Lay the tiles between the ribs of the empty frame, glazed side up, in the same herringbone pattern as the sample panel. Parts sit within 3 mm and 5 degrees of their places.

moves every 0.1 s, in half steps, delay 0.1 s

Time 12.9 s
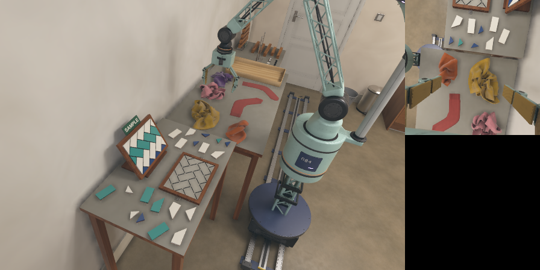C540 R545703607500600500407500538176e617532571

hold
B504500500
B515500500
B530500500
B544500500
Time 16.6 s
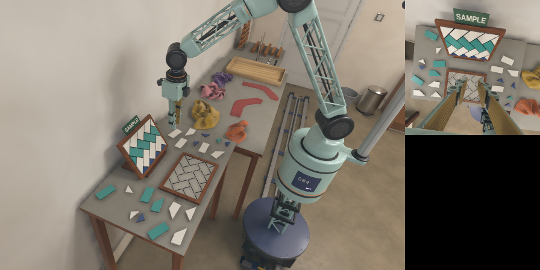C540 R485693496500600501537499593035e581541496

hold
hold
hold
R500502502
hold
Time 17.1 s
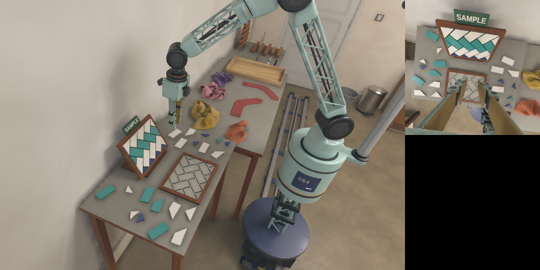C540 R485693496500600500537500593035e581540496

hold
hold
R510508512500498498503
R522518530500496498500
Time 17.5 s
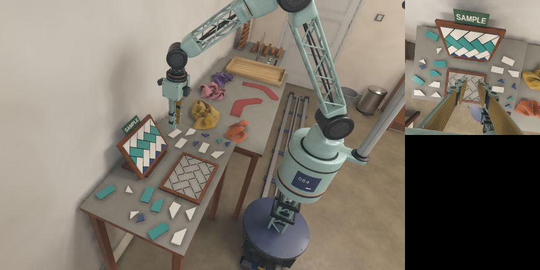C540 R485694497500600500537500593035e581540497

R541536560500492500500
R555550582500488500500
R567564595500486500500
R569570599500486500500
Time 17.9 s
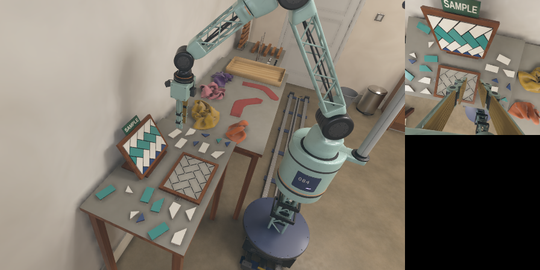C540 R494702510500600499530500595038e582540502

R569570599502486500500
R569570599502486500500
R567574597504486498500
R567576595504486498500
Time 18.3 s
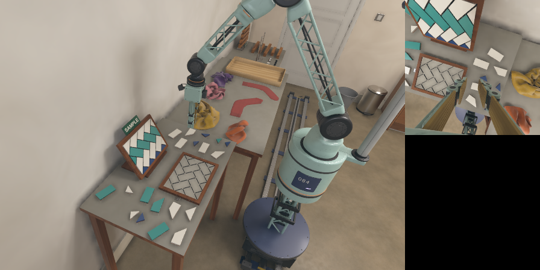C540 R508717530499600498520502598038e582541514

R565582593504486498500
R565586591504486498500
R561588589504488500500
R557592584504488500500
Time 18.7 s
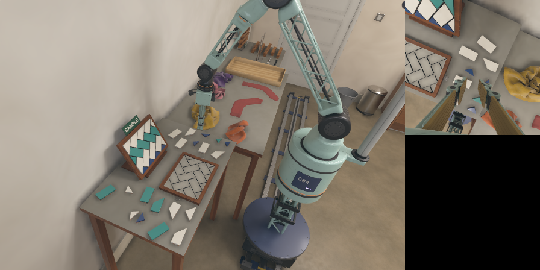C540 R521734550500600499510501599038e578547529

R549596570504490498500
R536594554504492498500
R522574532
R510548514
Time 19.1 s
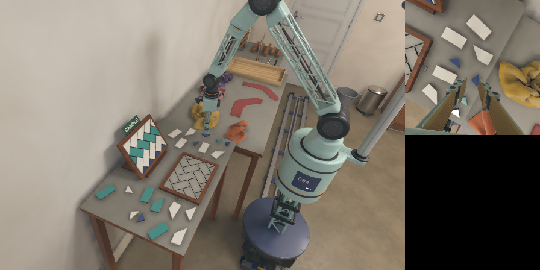C540 R531753563500600499504501600038e571558544

R502522504
R498508500502500500500
hold
hold
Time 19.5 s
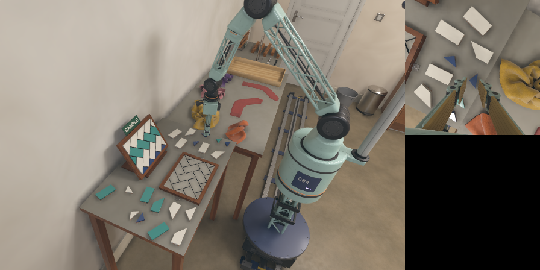C540 R531758564500600500504500600038e568562547

hold
hold
R498516502
R498530502500502500500
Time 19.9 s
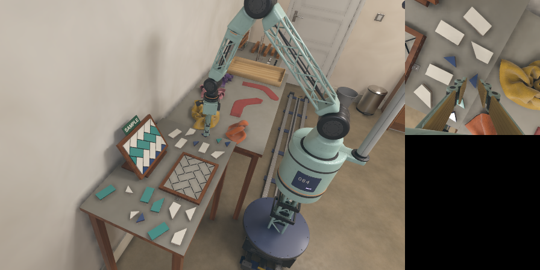C540 R531758564500600500504500600038e568562547

R498532502
R500520500
hold
hold
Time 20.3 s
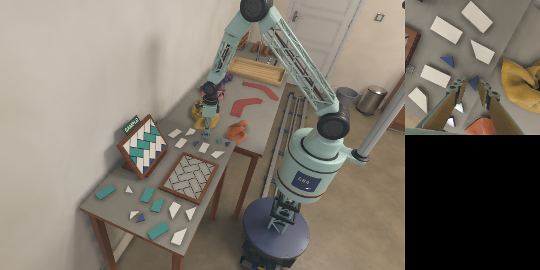C540 R531763564500600500504500600038e564566548

R500500500
R500500500500500500486
hold
hold
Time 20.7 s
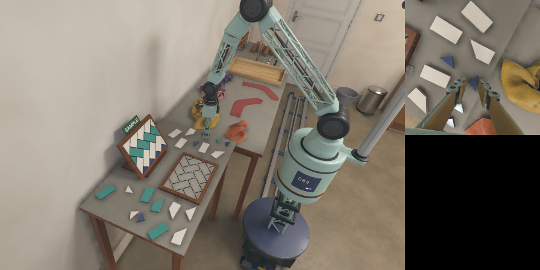C540 R531763564500600500504500600032e564567549

hold
R500500500500500500493
R500500500
hold
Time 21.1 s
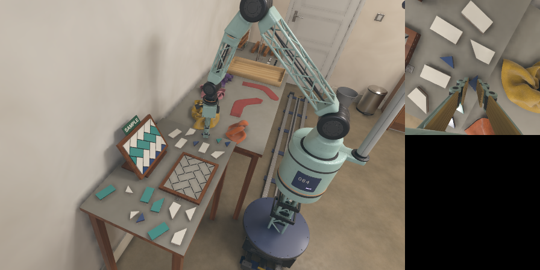C540 R531763564500600500504500600027e564567549

hold
R500482500
R498466496500502502500
R498456480500510500500
R496460456500520500500
R491466416500538498500
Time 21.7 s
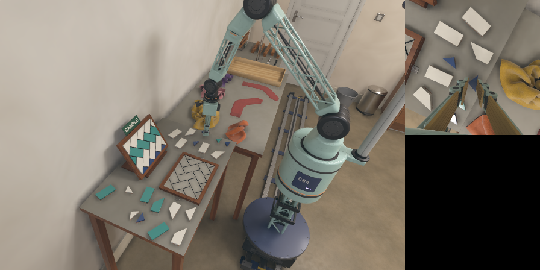C540 R531758563499600500507500600027e567562546

R489468382500552498500
R487478366500560500500
R487484368498560500500
R489490370496560500500
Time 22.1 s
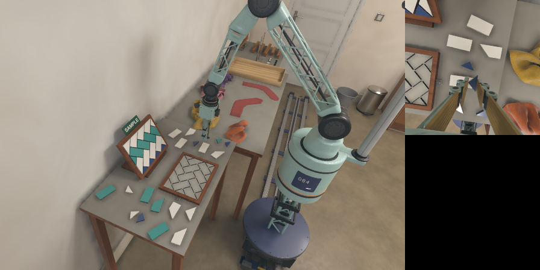C540 R528751542500600502540498592027e567556528

R487492368494560500500
R487494366494560500500
R487496368496560500500
R487500368496562500500
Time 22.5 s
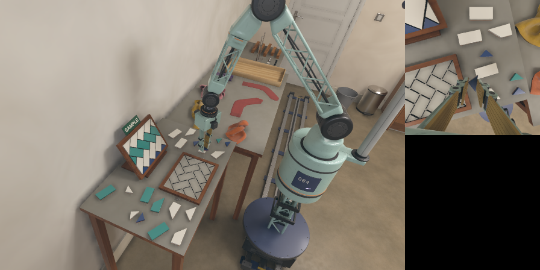C540 R526749515500600502575499566027e566554508

R489502368496562500500
R487504368494560502500
R487506366494560502500
R487508366494560502500
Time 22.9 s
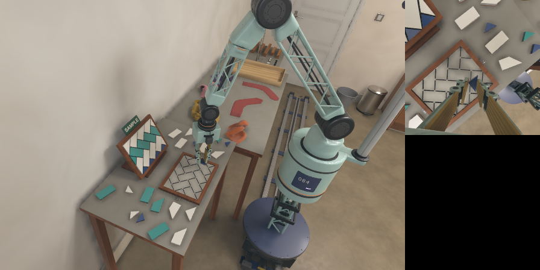C540 R523749488500600502596499528027e564554489

R487510368496560500500
R487514372496558500500
R487522380496554500500
R489526402494544502500
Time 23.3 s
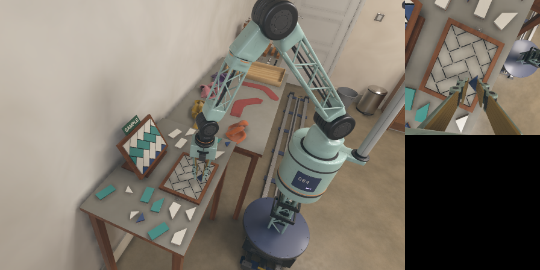C540 R521751461500600502599500486027e564557469

R493526436494530502500
R496520466494516502500
hold
hold
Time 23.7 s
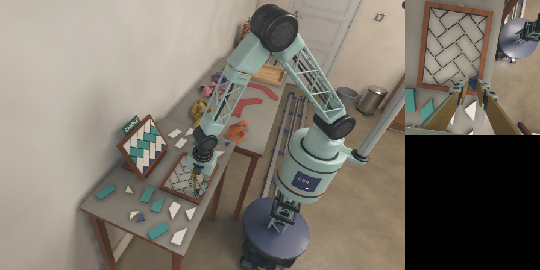C540 R519756446500600501593500463027e562562459

R500500502
hold
R500506500
R500516500
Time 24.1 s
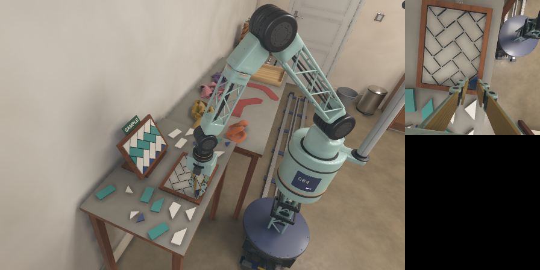C540 R519756446500600500593500463027e562562460

R500522500
R500520500
R500510500
hold
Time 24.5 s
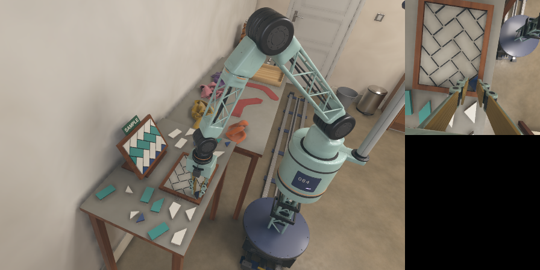C540 R519760446500600500593500463027e560565459

hold
R500500500500500500510
R500500500500500500508
hold
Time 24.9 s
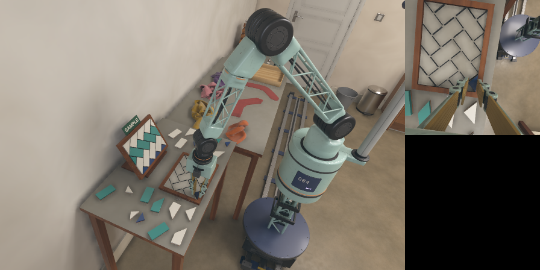C540 R519760446500600500593500463027e559565459

hold
hold
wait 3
R500484500
R496470498
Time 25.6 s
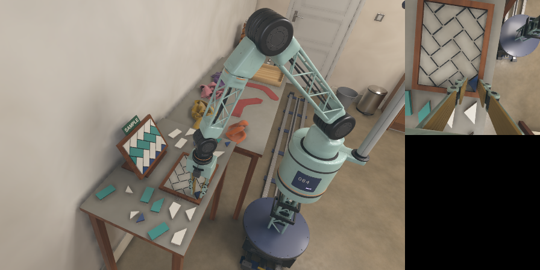C540 R519760446500600500593500463035e559565459

R482462490
R462468476
R430476459
R401480443
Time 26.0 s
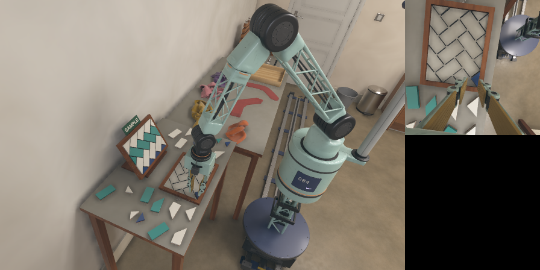C540 R516754444500600500593500463035e563562459

R385488433
R385496431500498500500
R385500431
R383506433
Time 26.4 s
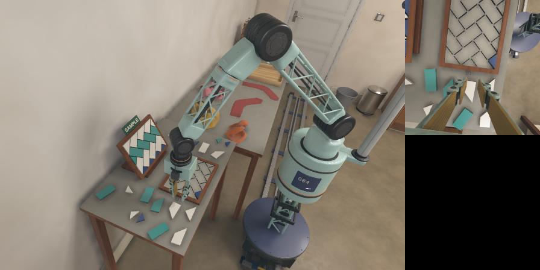C540 R494750431502600501593499463035e557570453

R383510433
R387516433498498506500
R395524437
R412530447
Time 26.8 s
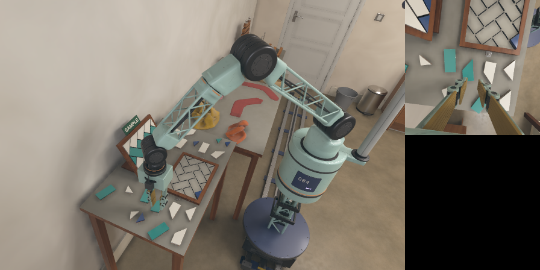C540 R471752417503600501593498464035e548585447

R440532465
R466530482
R486518494
hold
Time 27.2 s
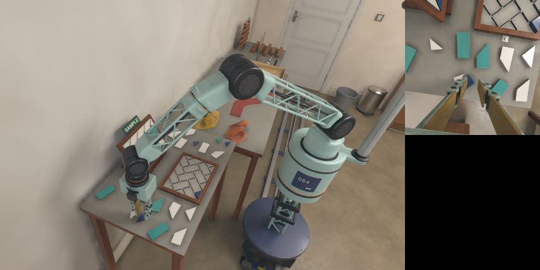C540 R458757409502600502593499464035e541599442

hold
R500500500498500502500
R500502500
hold
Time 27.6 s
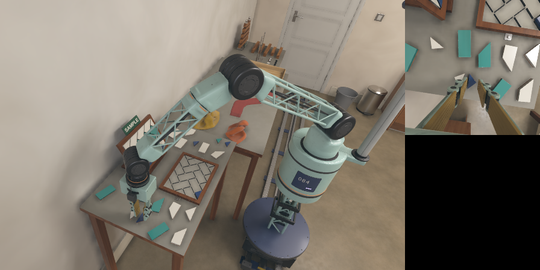C540 R457758409500600500593500464035e542599442

R500502500
R500514498
R500528498
R500528498
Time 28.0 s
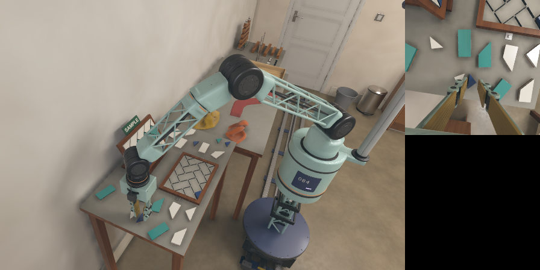C540 R457759409500600500593500464035e541599442

R500520500
R500508500
hold
hold
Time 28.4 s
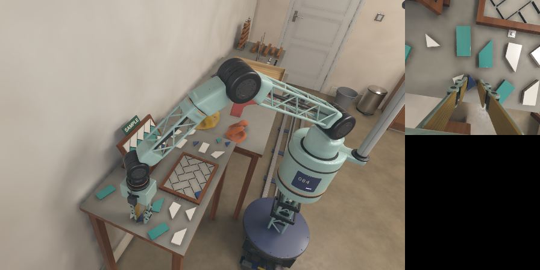C540 R457764409500600500593500464035e540602442

R500500500500500500488
hold
hold
hold
hold
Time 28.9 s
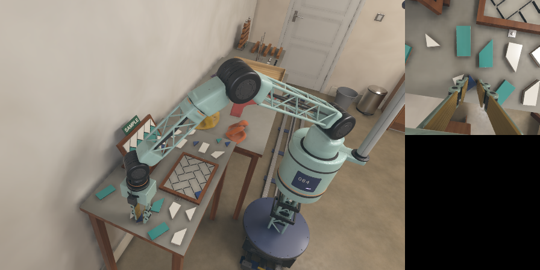C540 R457764409500600500593500464027e540602442

hold
R500500500500500500494
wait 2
R500482500
R502464502500496500500
R512454508500484500500
R524460518500468500500
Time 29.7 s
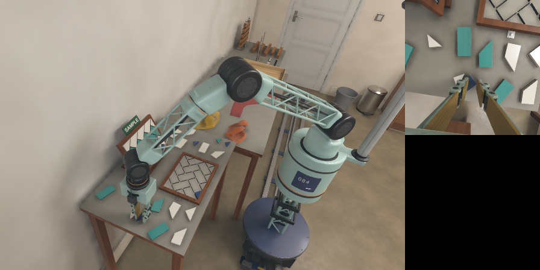C540 R457760409500600500594500465027e541600442

R542466532500446498500
R556470544500428498500
R564478549502420498500
R564482549502418498500
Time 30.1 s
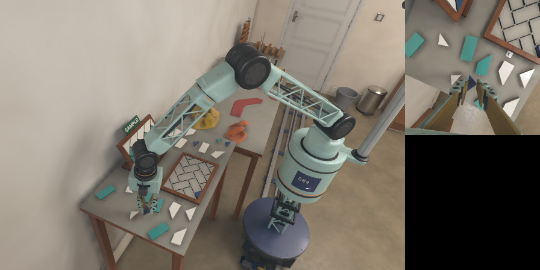C540 R465753415499600499600501500027e546588446

R564488547502416496500
R564490549502416496500
R564494549504418496500
R562494547504418496500
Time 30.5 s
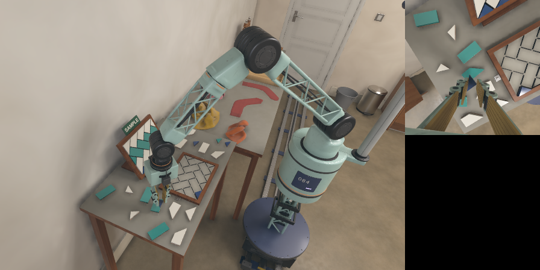C540 R478750425498600499582502557027e552577452

R562498545502420496500
R560498545502420496500
R560498547502420498500
R560500547502420498500
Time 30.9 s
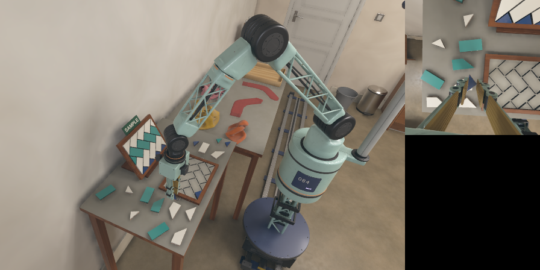C540 R491749435499600499537501593027e557569457

R562502547502420498500
R562504545502420496500
R562504545502420496500
R560506547502420498500
